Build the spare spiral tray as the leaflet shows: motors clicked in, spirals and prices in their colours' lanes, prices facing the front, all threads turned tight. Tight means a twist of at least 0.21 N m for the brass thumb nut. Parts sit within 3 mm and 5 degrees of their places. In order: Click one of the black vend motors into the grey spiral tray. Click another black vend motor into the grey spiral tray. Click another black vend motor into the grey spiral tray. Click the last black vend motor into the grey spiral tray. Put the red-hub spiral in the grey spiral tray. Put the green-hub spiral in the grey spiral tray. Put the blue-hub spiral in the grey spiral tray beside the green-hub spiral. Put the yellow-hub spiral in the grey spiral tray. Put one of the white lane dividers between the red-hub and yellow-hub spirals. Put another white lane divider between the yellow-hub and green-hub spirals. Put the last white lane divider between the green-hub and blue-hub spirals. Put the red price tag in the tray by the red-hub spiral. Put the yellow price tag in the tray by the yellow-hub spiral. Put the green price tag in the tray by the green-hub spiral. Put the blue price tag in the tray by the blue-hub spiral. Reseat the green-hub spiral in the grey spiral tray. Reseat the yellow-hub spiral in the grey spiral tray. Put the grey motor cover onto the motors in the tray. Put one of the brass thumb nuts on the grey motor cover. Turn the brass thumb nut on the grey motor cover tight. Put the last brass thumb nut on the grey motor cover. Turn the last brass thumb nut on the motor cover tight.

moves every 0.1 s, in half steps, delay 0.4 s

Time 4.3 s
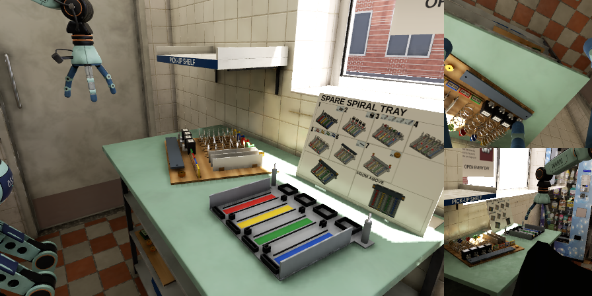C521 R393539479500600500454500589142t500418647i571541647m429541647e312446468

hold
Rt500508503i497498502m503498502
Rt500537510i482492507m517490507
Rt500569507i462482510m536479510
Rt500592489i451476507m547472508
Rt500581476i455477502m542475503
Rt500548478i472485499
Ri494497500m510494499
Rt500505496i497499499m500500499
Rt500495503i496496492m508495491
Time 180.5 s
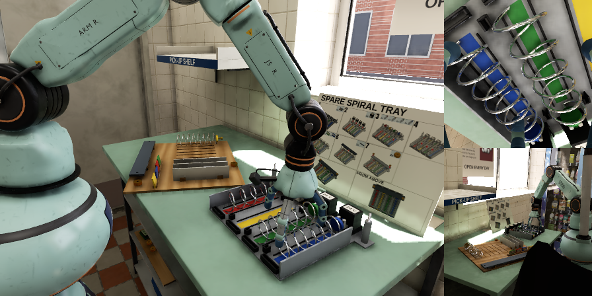C521 R539598387497600506549496587132t500427647i569540646m440535647e484470385

R500496500t500512502
R500486500t500514502
R500472500
R501458498507500503500
R504452497514500507500
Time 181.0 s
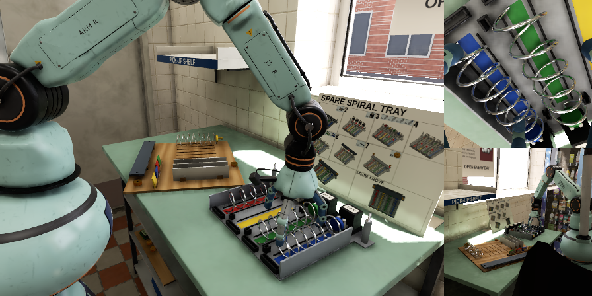C521 R539598387496600506549497587129t500431646i569540646m442536646e484470385

R505460494518502509500
R505472494521502512500
R505484494521502512500
R503498495517500510500
R502510496513500506500
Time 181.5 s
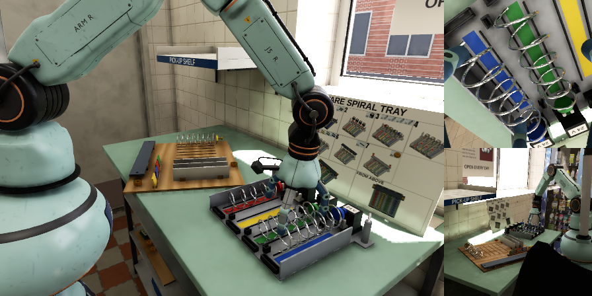C521 R539590387494599511549494587127t500436647i569540646m440539646e481467383

R501520498507502503500
R500514500
hold
R500500500
hold
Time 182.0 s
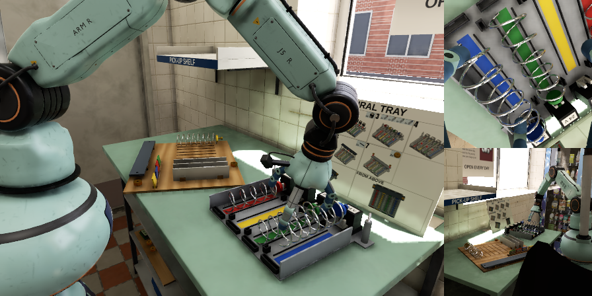C521 R540587386484595527551485584127t500436647i569540646m440539646e484471377

hold
R499504497503500499500
R498508495
R499510493503500499500
R498508495
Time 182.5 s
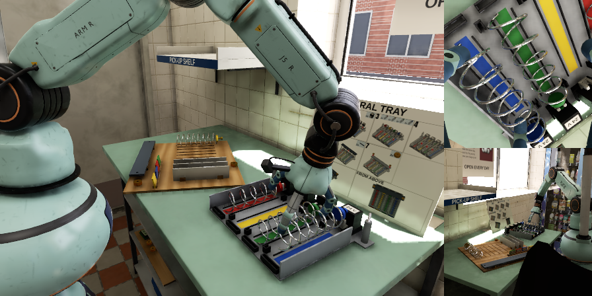C521 R540589386484595528552484584127t500436647i569540646m440539646e485472377

R500508496501500498500
R499510497
R501512498
R501512498503500499500
R500510500
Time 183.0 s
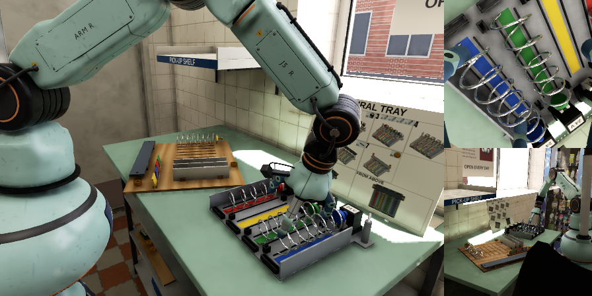C521 R539591385484594530552483584127t500436647i569540646m440539646e486474376

R500510500
R502510501
R502512501
R502508501
hold
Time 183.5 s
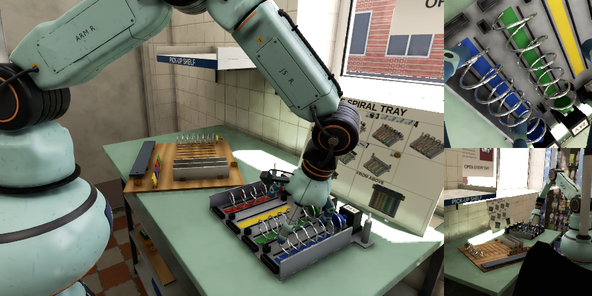C521 R539594384484594531552481583127t500436647i569540646m440539646e487475375

hold
hold
Rt500496500m499501501
Rm500500502
Rt500497500m502499502
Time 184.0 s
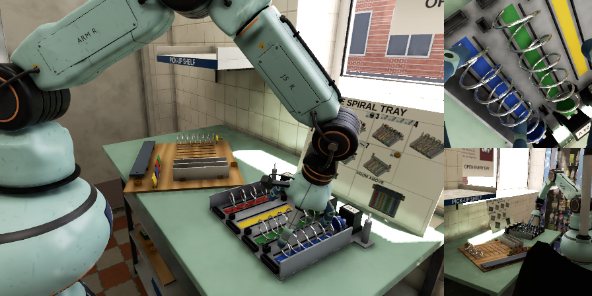C521 R540596385484594531552481583127t500436647i569540646m440539646e488477375

Rt500498501m501499502
R500502500t500498500m499500501
R500502500499500502500t500499501m496501500
Rt500501500m495502499
R500500500500500500500t500499499m496501499
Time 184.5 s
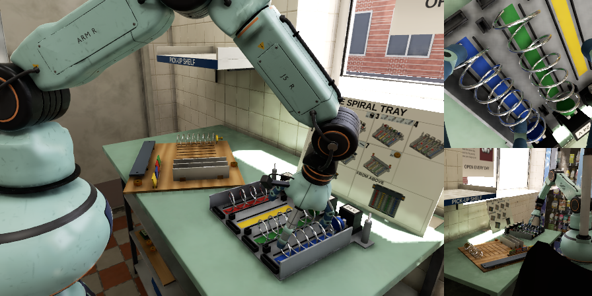C521 R540596385485594531552481583130t500433647i569540646m439540647e487477375

Rt500498499m497500499
Rt500497499m497499500
Rt500497499
Rm499499500
R500498500m500499500
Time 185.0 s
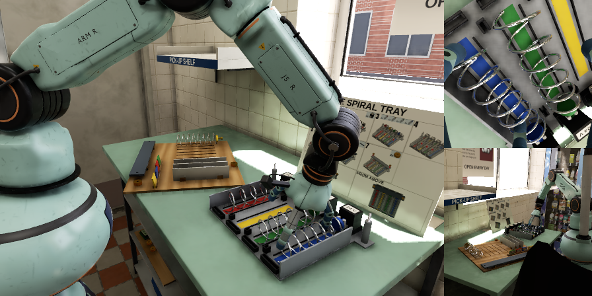C521 R540597385484594531552482583133t500432648i569540646m435541647e488477375

R503488495
R504478491
R505474489
R504476491
hold
R501496498
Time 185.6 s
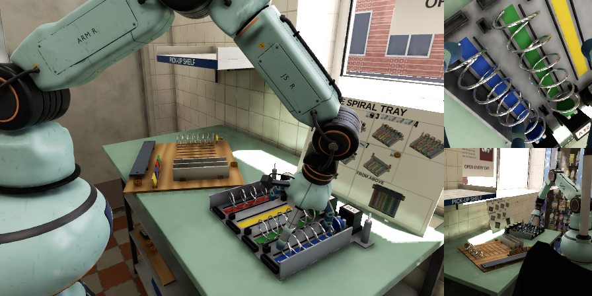C521 R540596384484594531552482583137t500428646i569540646m433539647e487477375

R500500500
hold
R499498502t500494500
R498494504498500499500
R498490504495500497500
R497490505491498496500
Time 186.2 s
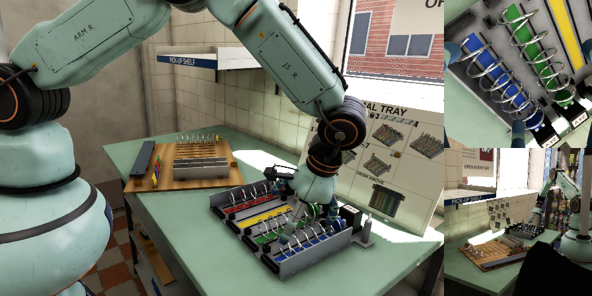C521 R541591382484594531552482583137t500428646i569540646m433539647e486475374

R496494509487498494500
R496500509486498493500
R496504509487498494500
R497508510490500497500
R497512505494500499500
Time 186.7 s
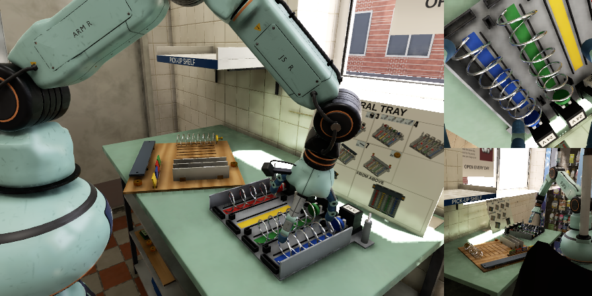C521 R540589383486596526551484585141t500422646i569540646m433539647e485472376

R498508504496500498500
hold
R500500500
hold
hold
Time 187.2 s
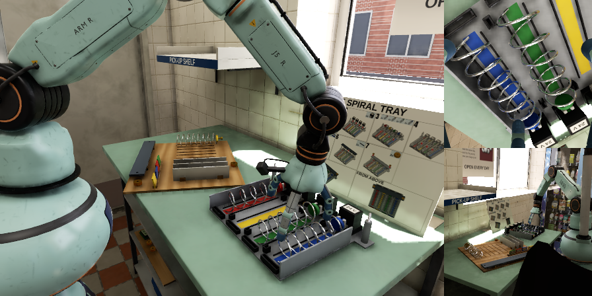C521 R539591385490598517550490586141t500422646i569540646m433539647e483470380

R500504500
R499510502
R501512503
R501512503
R500512500
R499510502
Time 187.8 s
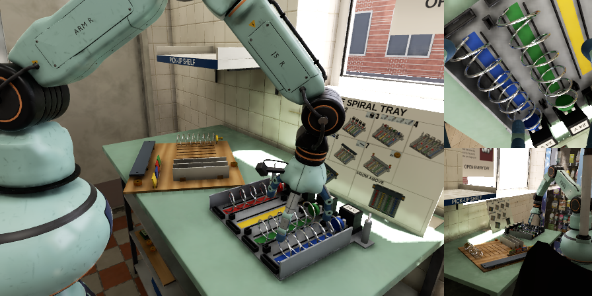C521 R539591385490598517550490586141t500422646i569540646m433539647e483470380

R499510502
R499512502
R499512502
R501510503
hold
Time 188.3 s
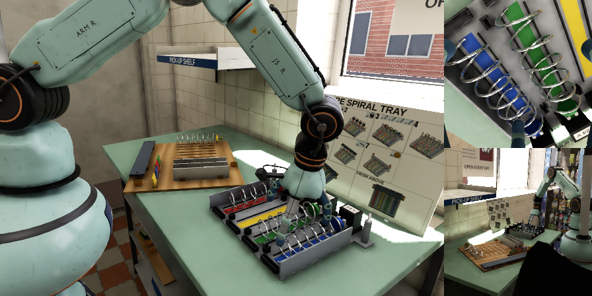C521 R540595386490598517550490586141t500422646i569540646m433539647e484471381

hold
hold
Rt500504500m503498500
hold
Rm503498500
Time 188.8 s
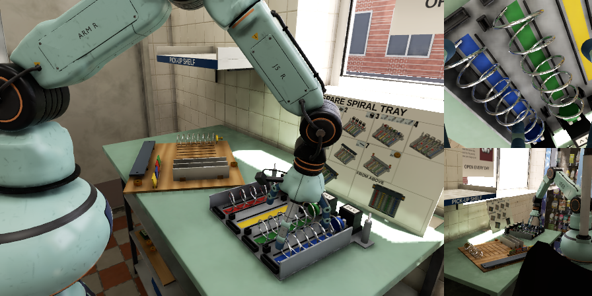C521 R539597386490598517550490586141t500422646i569540646m433539647e485473381

Rt500504500m504497500
Rt500505500m504497500
Rm504497500
Rt500505500m505497500
Rt500506500m506497500
Rt500507501m507496501
Rt500509501m508494501
Rt500511501
Rt500512501
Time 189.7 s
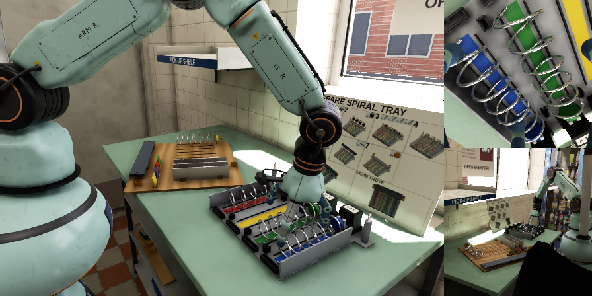C521 R539597386490598517550490586130t500430646i569540646m440535647e485473381

R500498500t500513501
R500490500
R500482500
R499474502
R498472504
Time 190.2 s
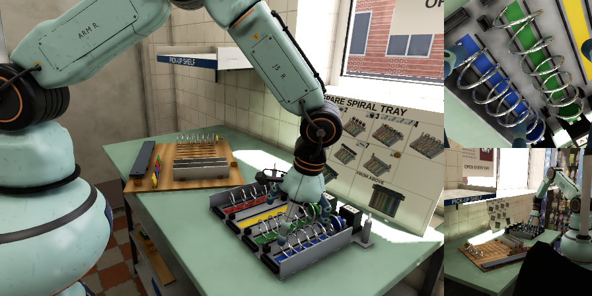C521 R539597386490598517550490586127t500435646i569540646m441538646e485473381

R498478504500502500500
R499486502
R499492502
hold
hold
